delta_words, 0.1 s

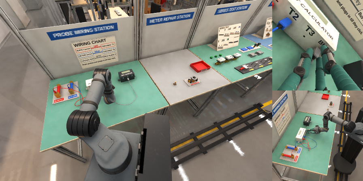R -298 809 749, -33 42 85, -15 -91 39, 23. Base. Camera 862, 0 76 64, 100 0 0

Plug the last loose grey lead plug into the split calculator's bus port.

R up 3 near 1 open 11 B500500500
